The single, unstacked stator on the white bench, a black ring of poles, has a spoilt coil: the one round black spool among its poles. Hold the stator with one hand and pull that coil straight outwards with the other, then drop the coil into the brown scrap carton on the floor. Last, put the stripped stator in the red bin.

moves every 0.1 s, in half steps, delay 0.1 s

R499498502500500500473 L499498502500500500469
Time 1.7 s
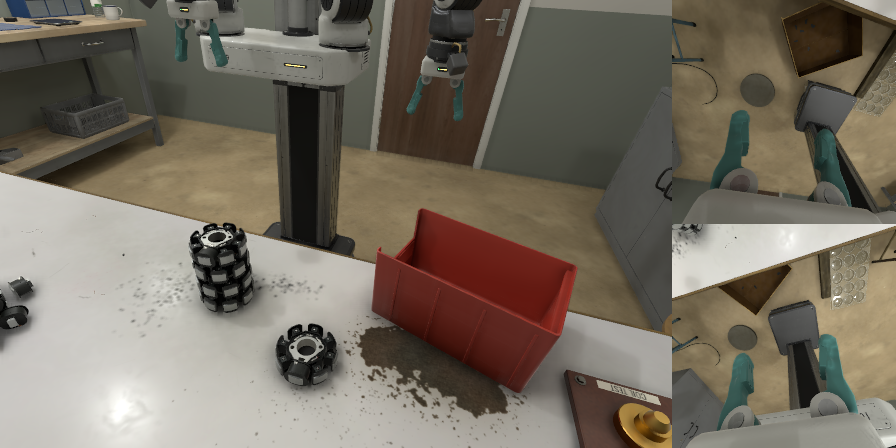C534 R440533428500600500405500533072e430443497 L550549415500600500405500533072e523445467

R499502497498498499500 L487504484
R502508487497494498500 L467514453
R506512477496488495500 L445524424500502500500
R509516472495486494500 L436530406499502502500
R513516470494484491500 L429532398496502502500
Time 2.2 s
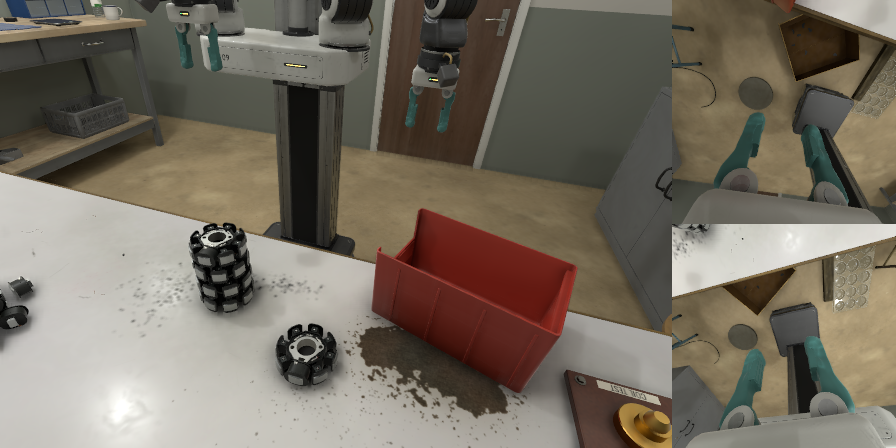C534 R440535425502600498404502528045e430444494 L543553405500600501406500533041e523448461

R515518471492482490500 L427534397493502503500
R515518474493482488500 L426532399491504503500
R518520474493480488500 L427534397485502504500
R521520473493478486500 L427534394482502505500
R524520473494476484500 L427534394479502505500
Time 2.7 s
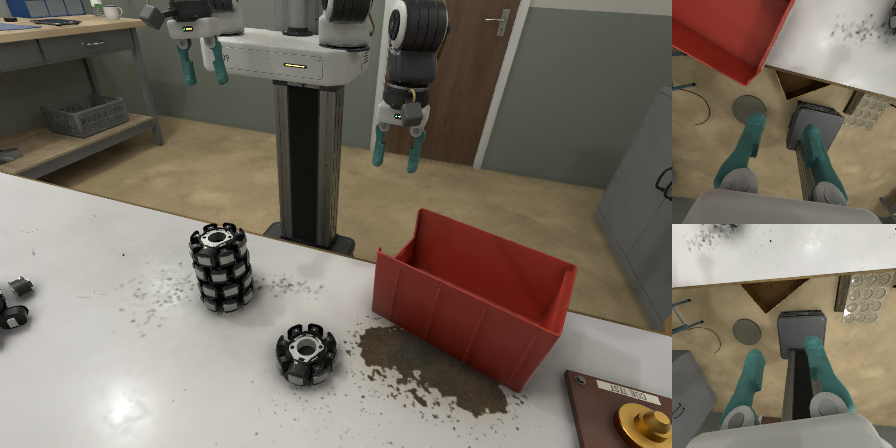C534 R444540417511599495401511512045e429447488 L526562379497600495406499535041e520460445

R527522475494476481500 L425532393477502506500
R530522474492474480500 L427532394472502505500
R533524476491472477500 L428532396469502506500
R536526476490468476500 L427530394464502507500
R540530474489466473500 L425530393460502509500
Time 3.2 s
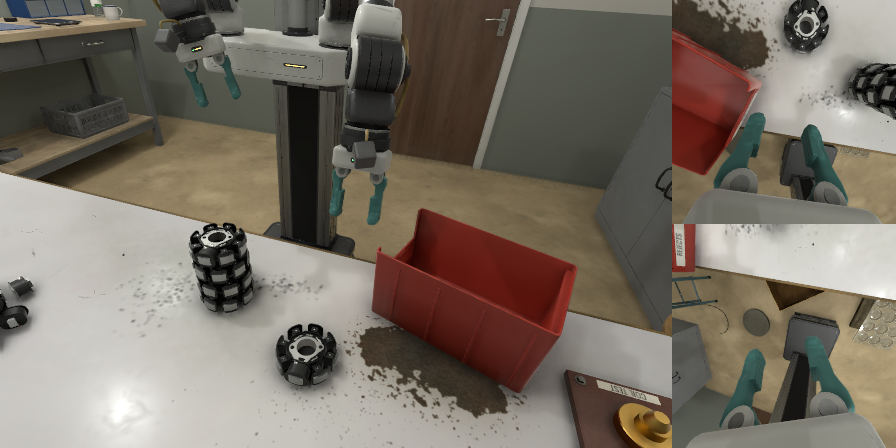C534 R452546410528596493404527489045e426453480 L508570353492597476407502537041e514476434

R544532472487464469500 L423530392456502508500
R545534470485462465500 L430526397453502509500
R543536469483460464500 L433522403453502509500
R536534472482464466500 L445516421458502508500
R529526476485472473500 L461510444467502506500
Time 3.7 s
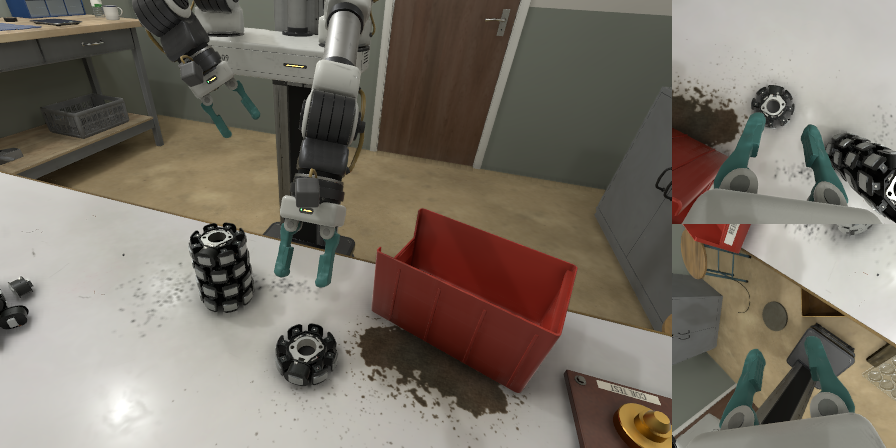C534 R463554402554584496423547457045e418465469 L491578328485582445407507537041e508497427

R517516485488482482500 L478502468478502504500
L490498486
R501500503498498496500
hold
hold
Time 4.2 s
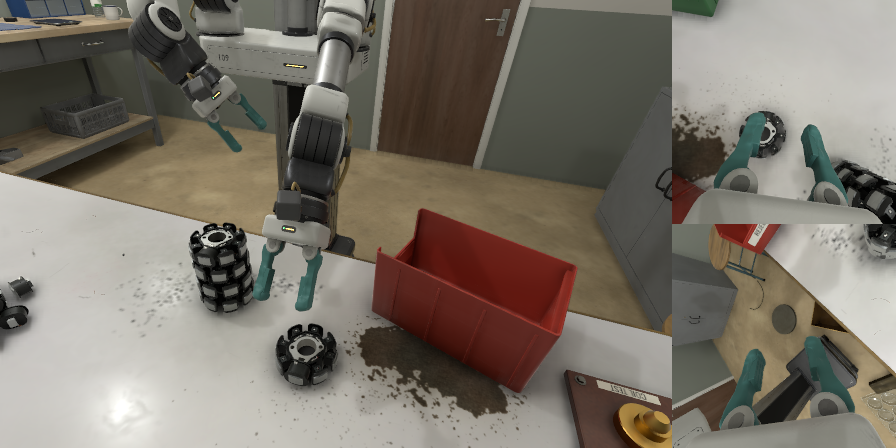C534 R466557399563578497434551446045e414474464 L487579322482574436408510537041e505508427

hold
hold
L501494506
R499496504 L500492507
hold
L498496506
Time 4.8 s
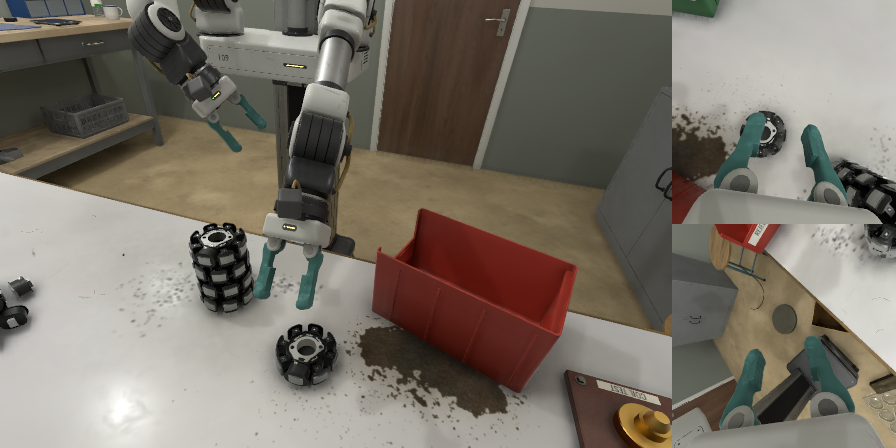C534 R466557399563578497434552446045e414474464 L487579322482574435408510537041e506507427

hold
hold
hold
R499506504e504512498 L499504504e497514501
R499522504e504528498 L499520504e497530501
R498542503e502546497 L499540504e497548501
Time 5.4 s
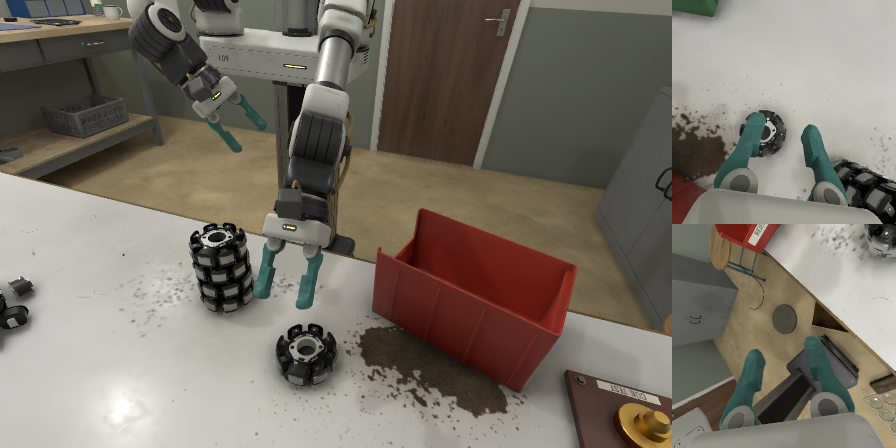C534 R466558400563578497434552446045e414474465 L487580323482574435408510537041e506506427

R499550502e501554496 L501550503e497560501
R499552502e501556496 L499552502e497562501
R501546503e501552498 L499544504e500554500
R498532503e500540500 L499530504e500538500
Re500522500 Le500520500
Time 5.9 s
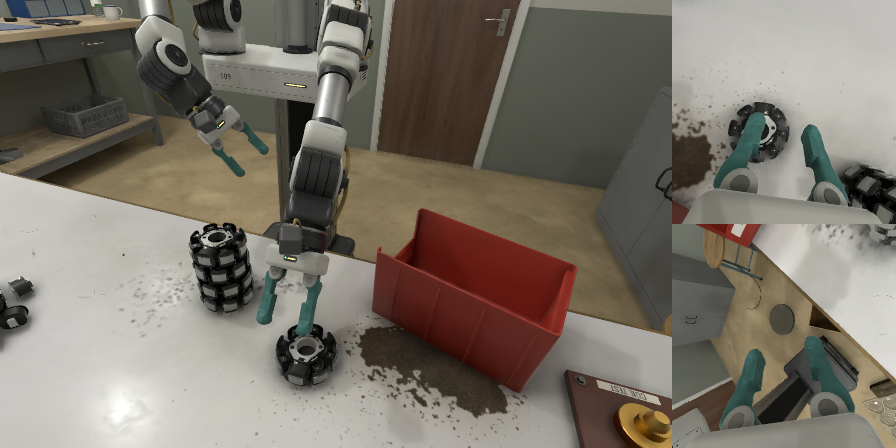C534 R466571399563578497434552446045e414485464 L487592323482574435408510537041e505518427

hold
hold
hold
hold
L499512504
L501528506
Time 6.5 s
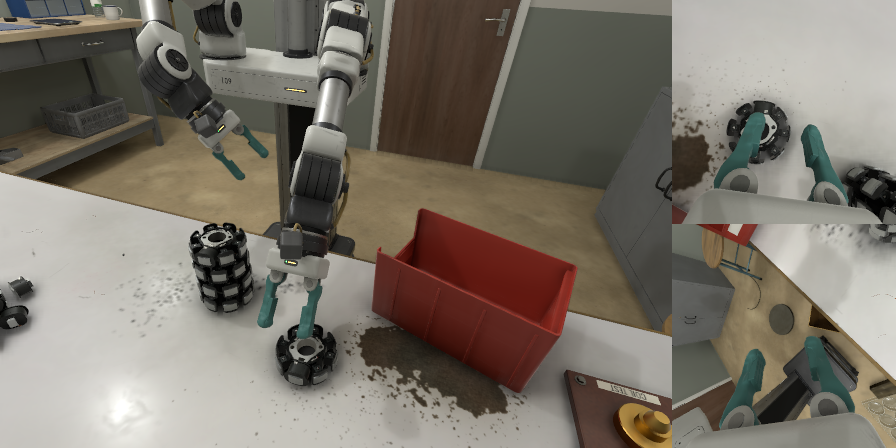C534 R465571399563578497434552446045e414487465 L487593323482574435408510537041e506520427

L501536506
L501532506
L502522508501498498500
L503512514504498498500
L504504529515500496500
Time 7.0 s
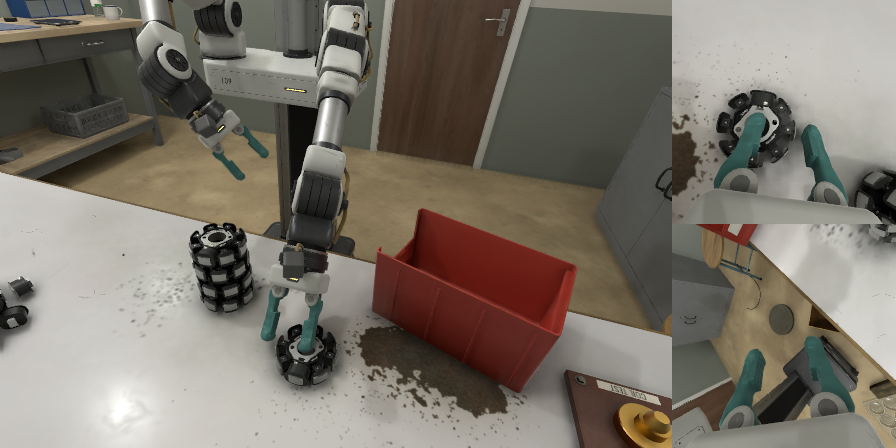C534 R465571399563578497433552446045e414487465 L487600323483575436407510536041e505527427

L508502544523502494500
L513504559533502491500
L515504566538500490500
L516506569540502488500
L516508569540502488500
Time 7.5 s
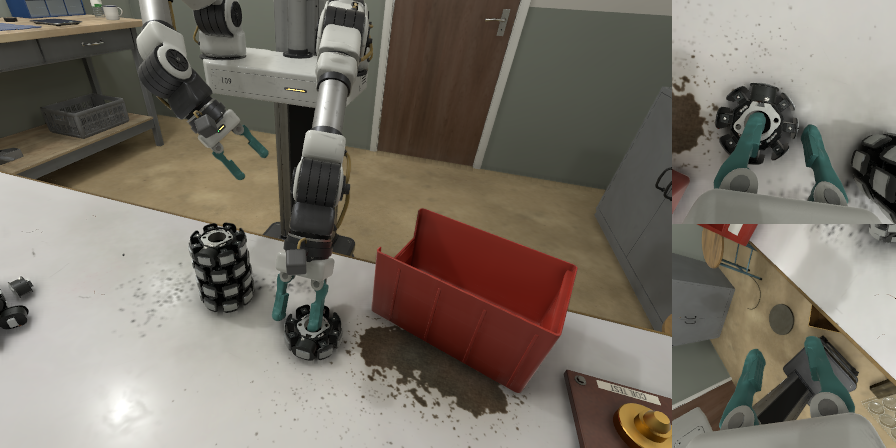C534 R465571400563578497434552446045e414488465 L490602335488588455408507539041e505519427

L516512569540502488500
L514514568538502490500
L512508557533502491500
L510504546526502491500
L506500526516502494500
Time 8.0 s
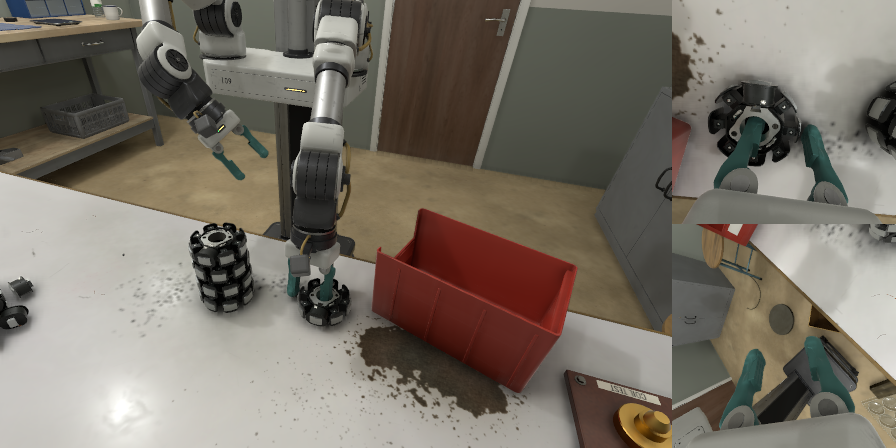C534 R465571400563578497434552446045e414488465 L494604349495598483409503542041e504515427

L501498513
L499498504
L499498504500500500460
hold
hold
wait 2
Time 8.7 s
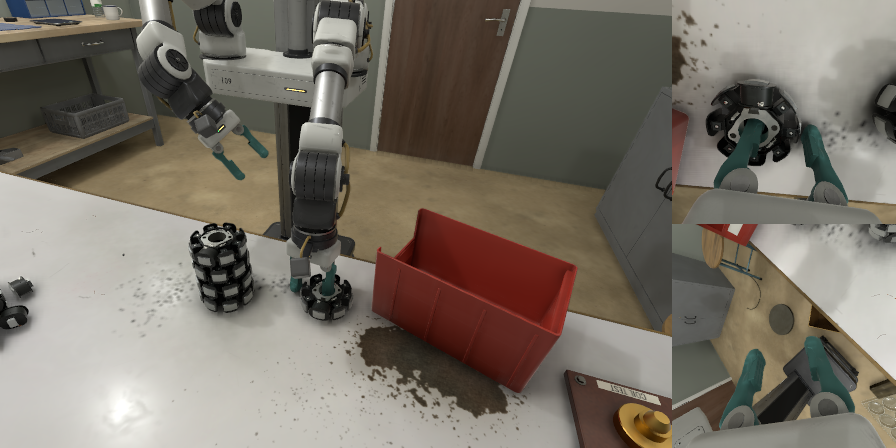C534 R465571400563578497434552446045e414487465 L495605351497599488410502543041e503516427

hold
L499496502
hold
hold
hold
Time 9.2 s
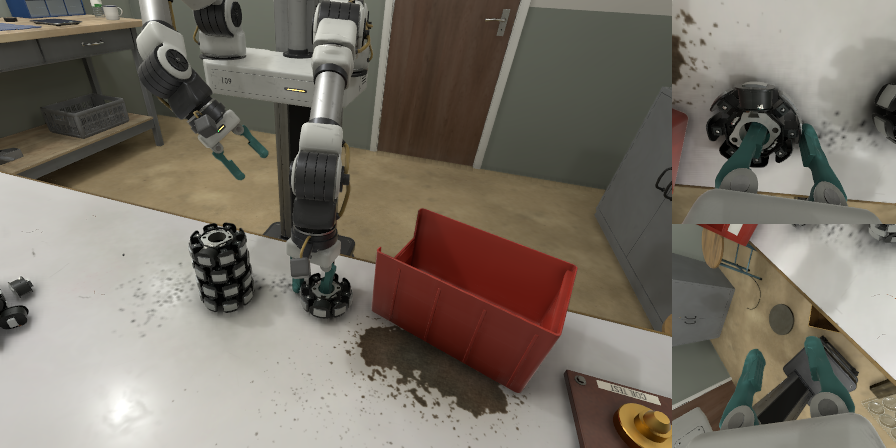C534 R465571400563578497434552446045e414488465 L495605351497599489410502543031e503516427

R498498499499500502500 L497484505492508502500
R496498495498500503500 L494472508487516505500
R496498495498500503500 L490464518478524507500
R496498499496498502500 L488466525474526506500
R498498503496496499500 L482468534469528506500
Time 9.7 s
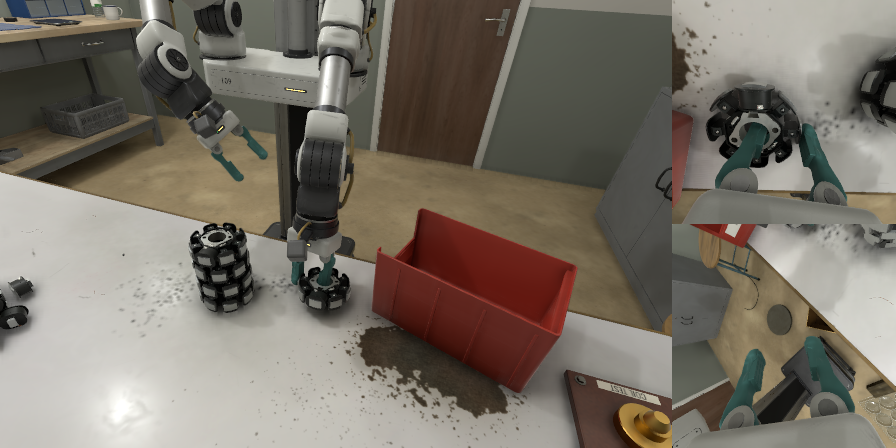C534 R465571398561579496433550445045e415488464 L493601353491597480415504553030e505507428

R498498503497496498500 L480472537469526506500
R501498503497494498500 L477478540467526506500
R502498504497494498500 L478482543467526506500
R504500505496494495500 L478486546467524506500
R504500505496494495500 L478486546465524505500
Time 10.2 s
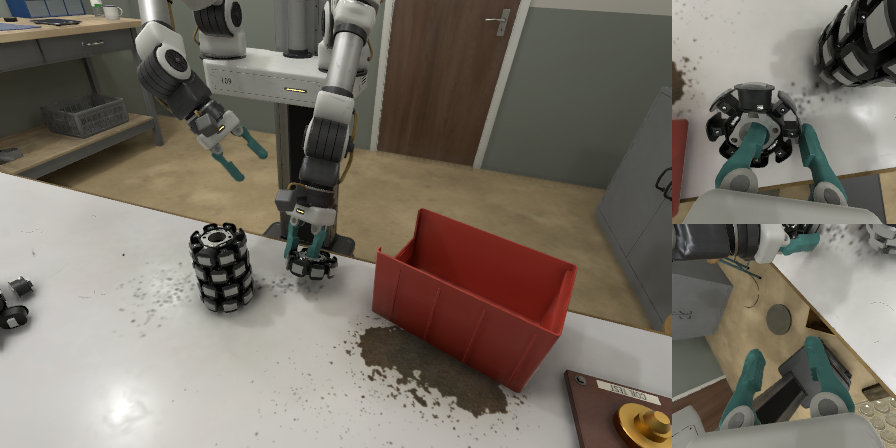C534 R465571398563578497436549441045e414488464 L489596362479588457428516568030e513491433

R503502502496494495500 L475488548465524505500
R504500501496494495500 L473490550465524505500
R506502499496494495500 L474492552465524505500
R507502497496492495500 L474492555465524505500
R506506495496492495500 L474492560465524505500
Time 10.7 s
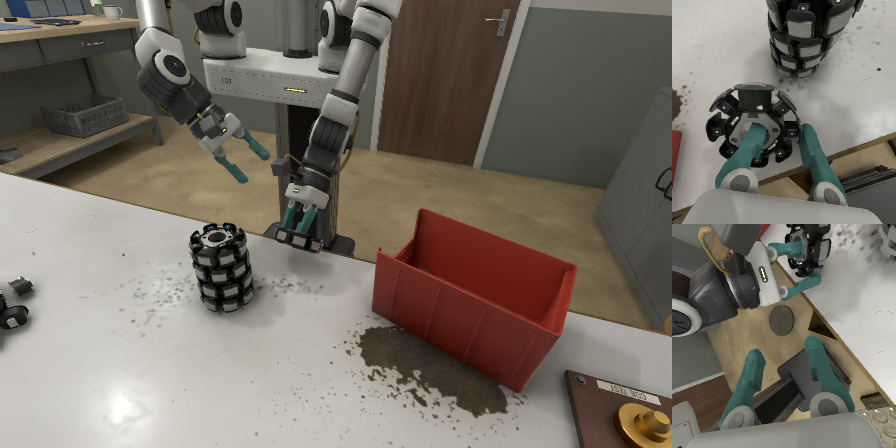C534 R467572398566575498441550436045e413491463 L483594374465571439442534574030e525489436

R507506490496494495500 L474492562465524505500
R508510484495494497500 L473492564466524508500
R509510480495494497500 L474494567467524509500
R509510477 L478494560472522510500
R507510476496498499500 L481494552479520510500
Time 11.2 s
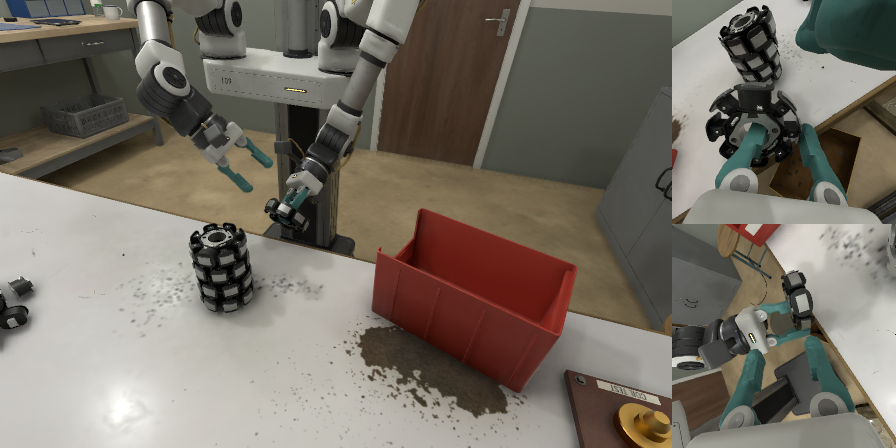C534 R469575394569573500447550431045e414497460 L477593389448550431454552572030e531494436

R503506485 L487494533487512505500
R501502496 L494496515
hold
hold
hold
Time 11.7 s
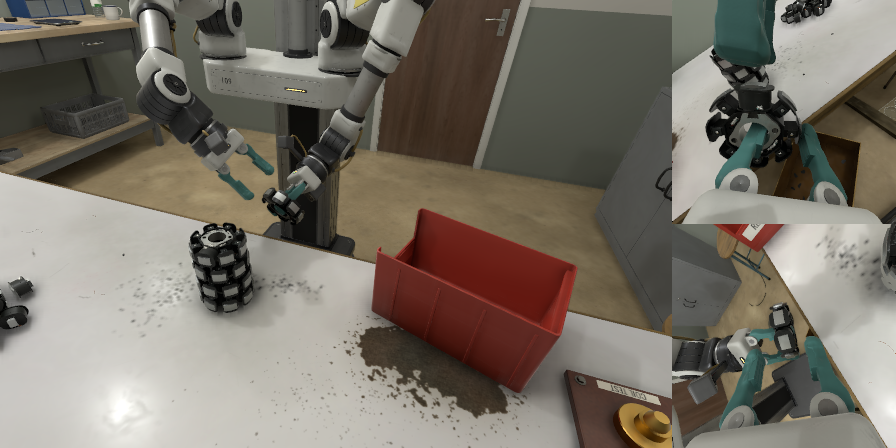C534 R470576391569573499447549430045e416501459 L475593394442543431457556571030e534497435

hold
R506506502
R515516503497500501500
R519522504
R519522504
R518518502499500502500
R515516503
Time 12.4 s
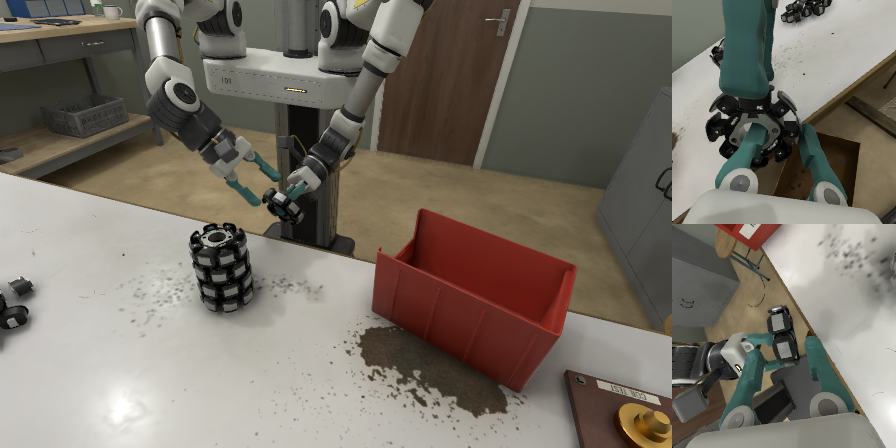C534 R473580391568573498447548430045e418504458 L475593394442543431457556571030e534497435

hold
hold
hold
R499498502498500499460
R499498502498500499460
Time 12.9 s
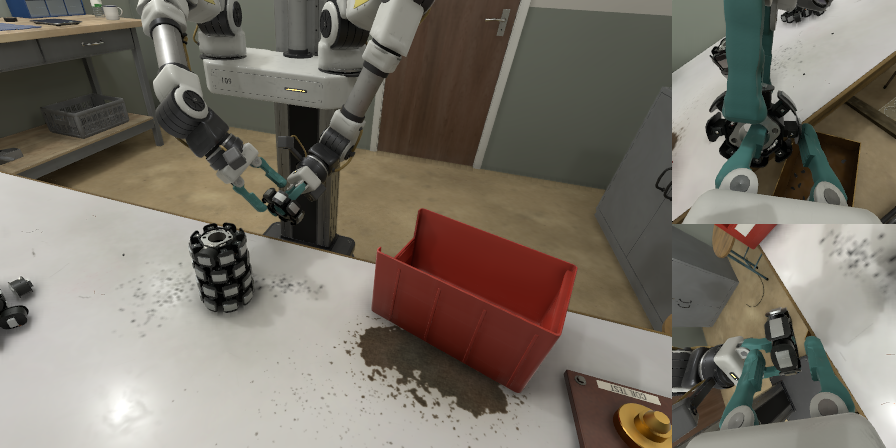C534 R475582391568574498447547430045e419505457 L475593394442543431457556571030e534497435

R499498502500500500460
hold
R499496504500500500469
hold
hold
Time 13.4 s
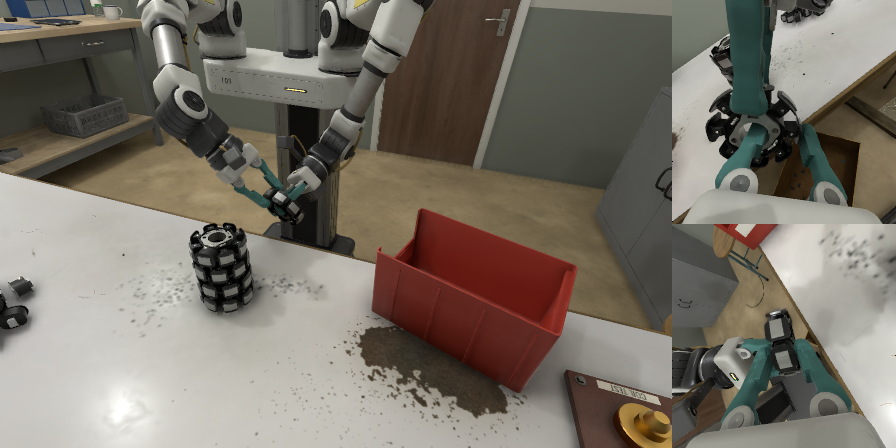C534 R475582391568573498447547430023e419506457 L475593394442543431457556571030e534497435

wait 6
R498496503
hold
hold
R503492509
R509486518
R515482527
R517480531
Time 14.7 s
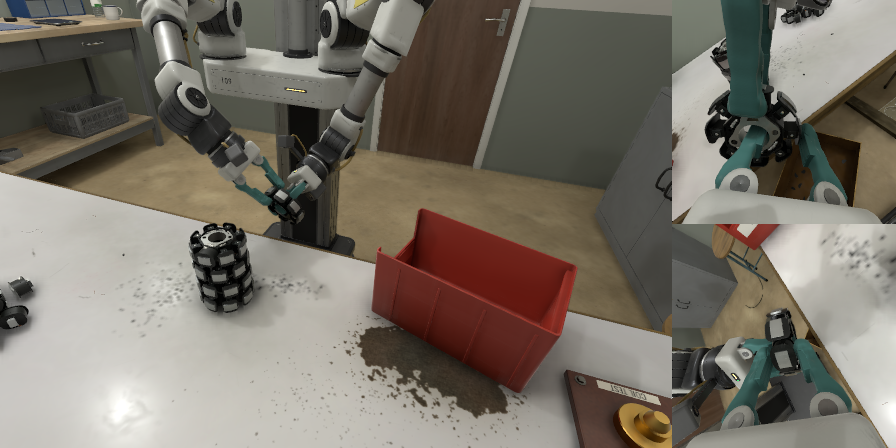C534 R476582392567574497446546429023e419504458 L475592395441543431457556571030e534497436

R521478534
R519478530 L496500495502500501500
R511484520
R502490511
hold
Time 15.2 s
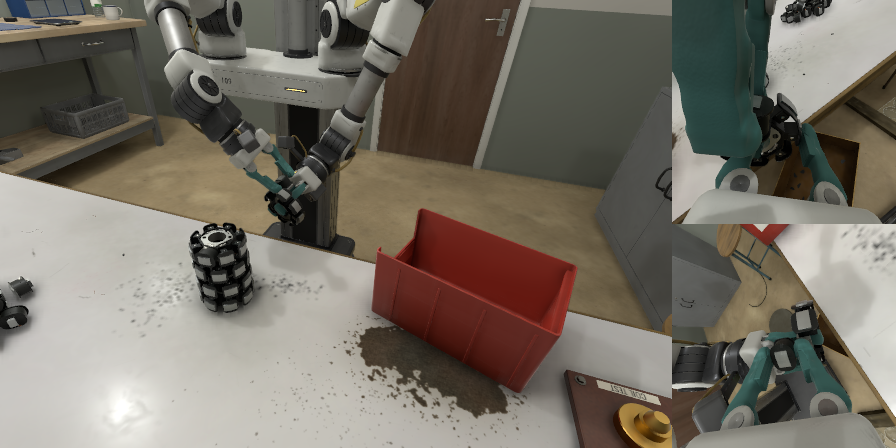C534 R480578397568573498447547430023e418498460 L475593394441543432457555572029e534497435

hold
hold
R483472503
R469450506 L502496501501498498500
R467452509 L508498491508490498500
R475474512503498499500 L516498477517482500500
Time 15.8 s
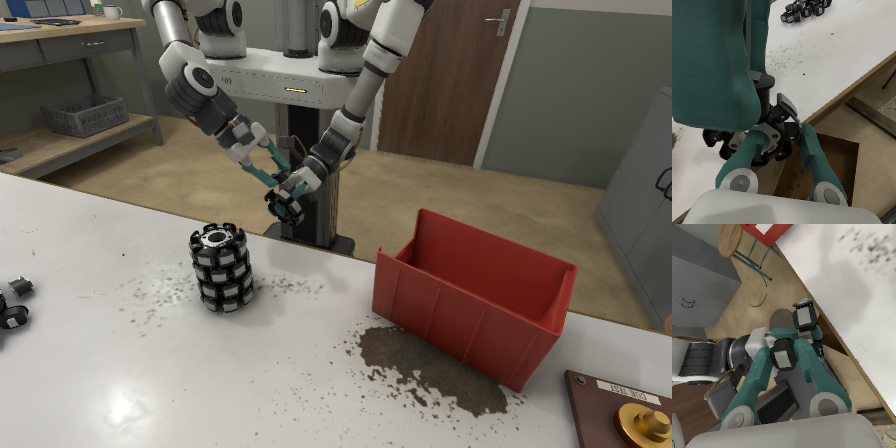C534 R477574397568573498447547430023e416494461 L475593394441543432457555572029e534497436

R486494510504498501500 L525496464524476500500
R493506510503498502500 L531492461527472499500
R499514512 L533486462526472501500
R501518513501500503500 L535482463525470502500
R505522513499502504500 L540476462527470504500
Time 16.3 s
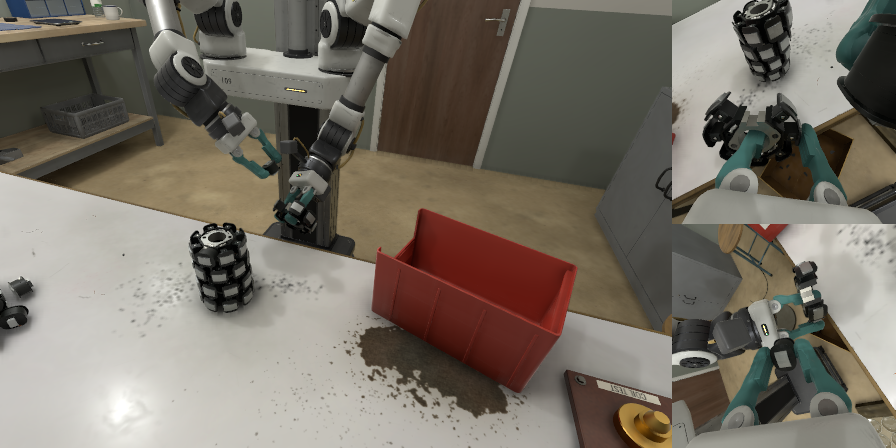C534 R474572399567574500447548430023e415492462 L481592386455557431443541571029e532491437

R508528513498502506500 L542472463527470504500
R514534512497502505500 L548468462527470504500
R518540512497502505500 L549464463525472505500
R524544511494502505500 L553460466524472507500
R527550511494504505500 L554458467524472507500
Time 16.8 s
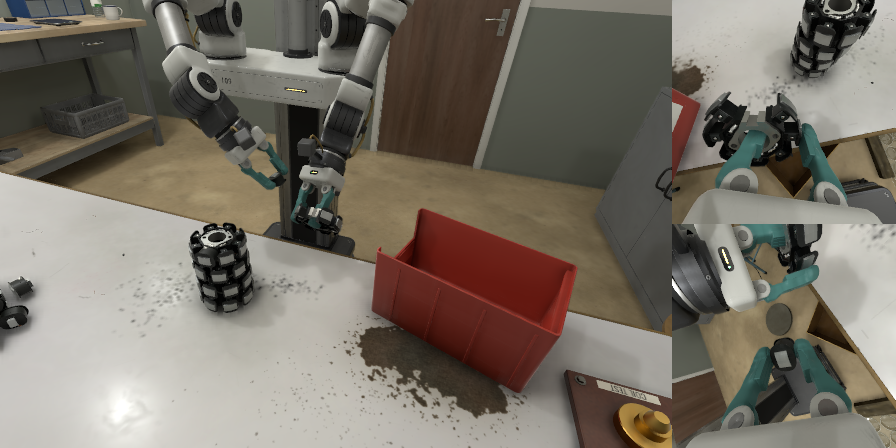C534 R477580402564577498444545430023e417494461 L492587376469571437425523562029e531482442

R529554510491504506500 L557456466524470507500
R529558510491504506500 L558454465525470505500
R533562508488504507500 L559452467525472505500
R536566508488504507500 L560452468525472505500
R537570506487504508500 L562454470524470507500
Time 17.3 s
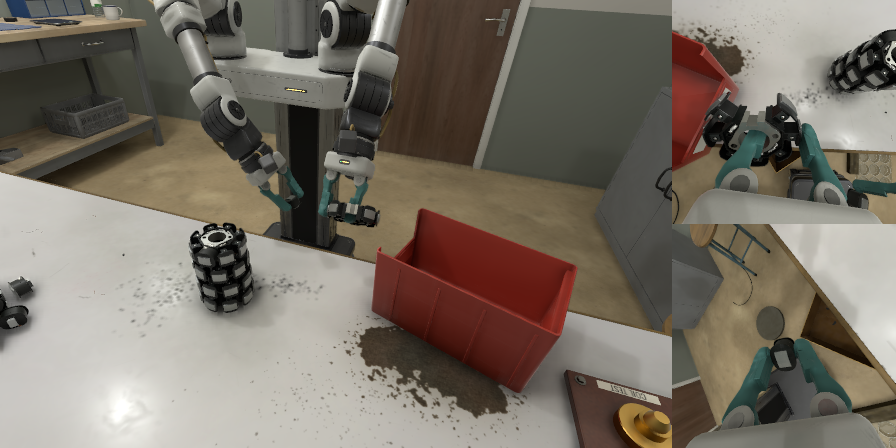C534 R484594403560579492440538429023e422501458 L505577367478582447411505545029e530476446

R535572505487504508500 L562456470524470507500
R535574502486504507500 L562460470525470505500
R533574501486502507500 L559464470524470504500
R532574500483502508500 L558470472523468501500
R530574499483502508500 L557478473522468500500
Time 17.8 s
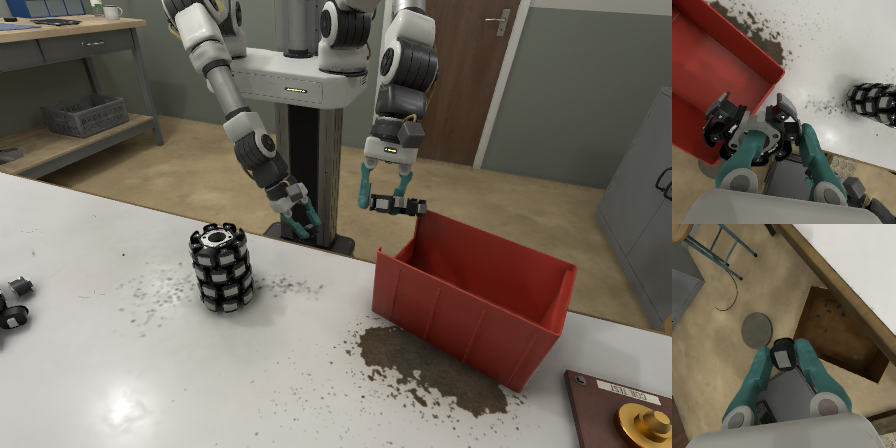C534 R493613404555582482437526427023e431514456 L521568359485591462402493521029e528477445

R528574495483502508500 L555486472521468497500
R522570493484500506500 L551494474519468496500
R516560491485498504500 L542500478518470495500
R509546494488498504537 L530502484512476496500
R504524498 L516500491505486496500
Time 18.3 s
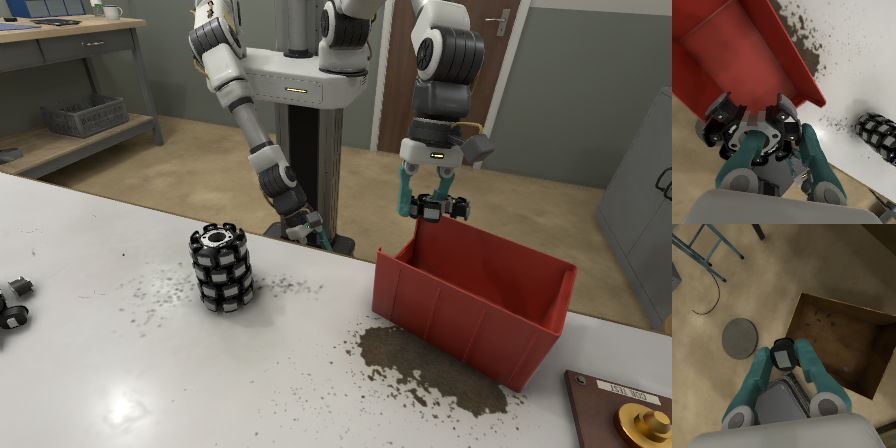C534 R500630402550582472436513425023e439531459 L534566352494597476401492493029e525486438

R500508500496500502500
hold
hold
hold
hold
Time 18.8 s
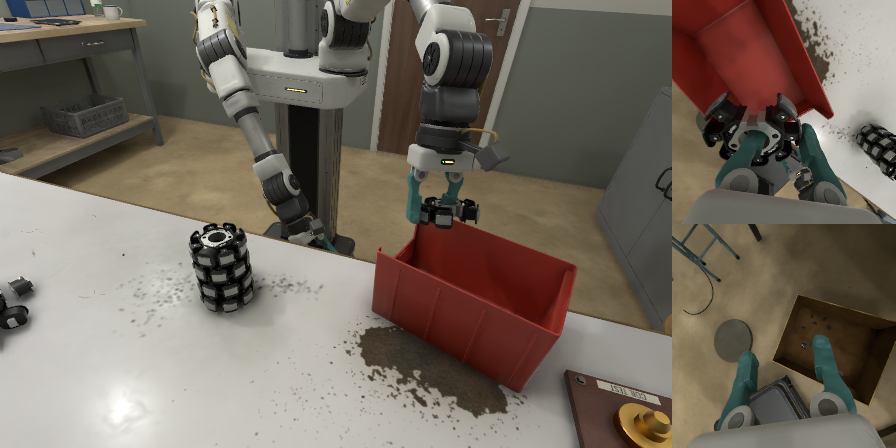C534 R500634401549582469436510424060e441535460 L536566350497597478401494486029e524489436

L499494504501500498500
hold
hold
L498496503
hold
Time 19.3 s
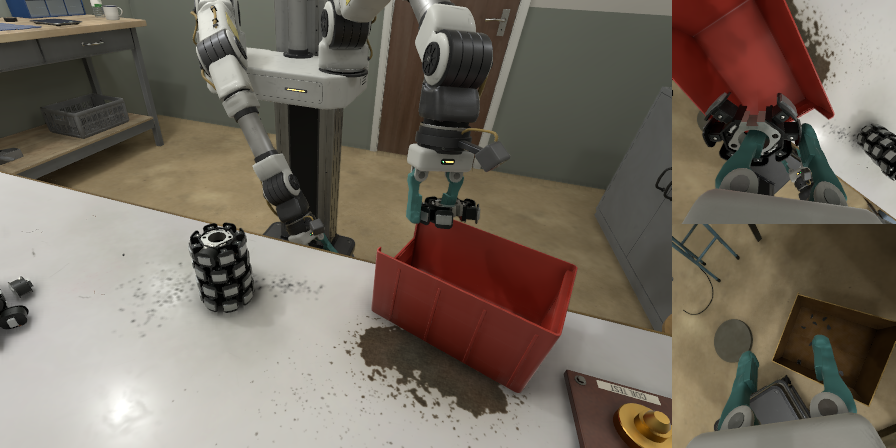C534 R501634401549582469436510424060e441535460 L536566351497598478401494486029e524489436

hold
hold
hold
hold
hold
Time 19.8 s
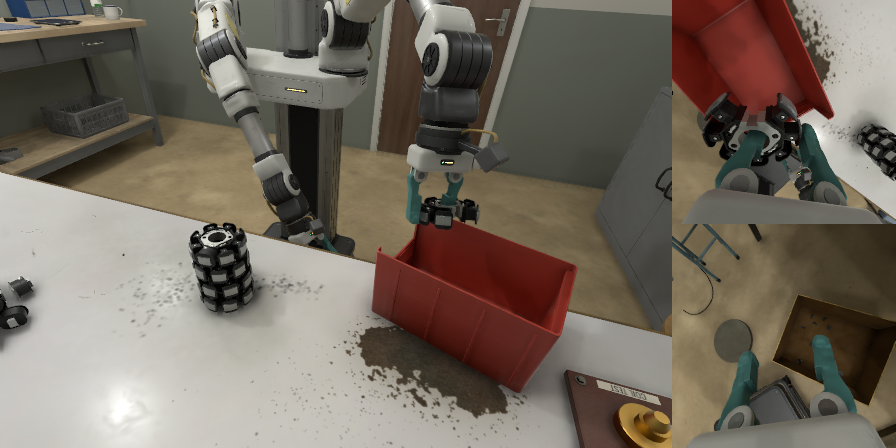C534 R501634401549582469436510424060e441535460 L536566351497598479401494486029e524489436

hold
hold
hold
hold
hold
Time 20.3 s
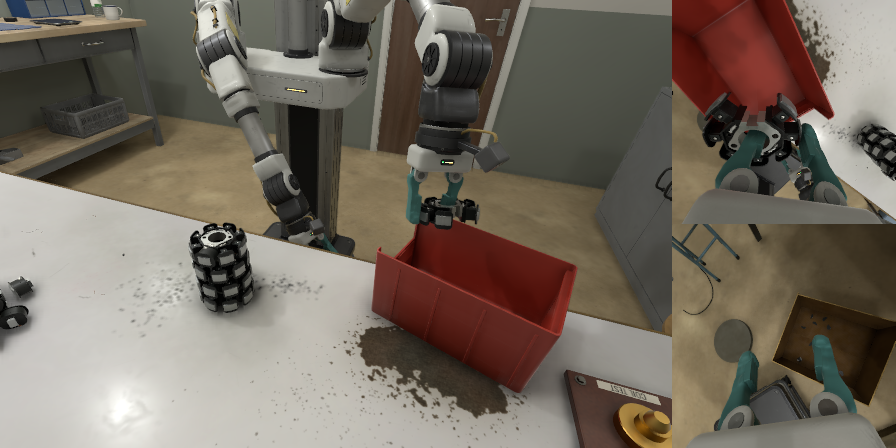C534 R501634401549582469436510424060e441535460 L536566351497598478401494486029e524489436

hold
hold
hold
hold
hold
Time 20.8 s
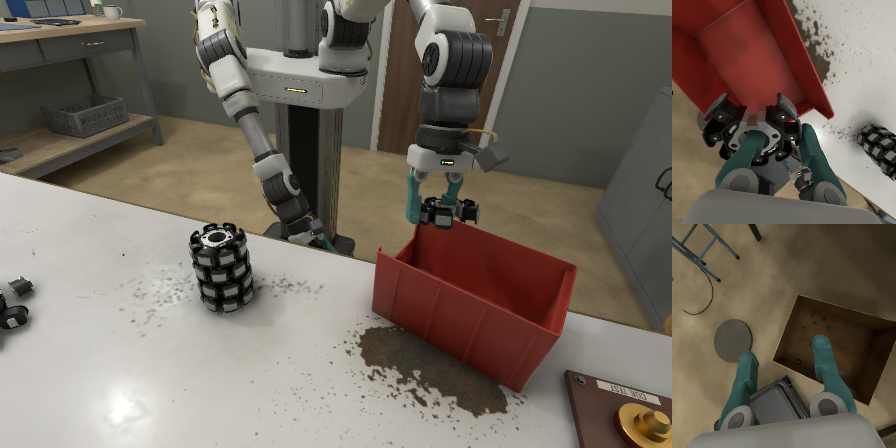C534 R501634401549582469436510424060e441535460 L536566351497598478401494486029e524489436

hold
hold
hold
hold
L501508498501492503500
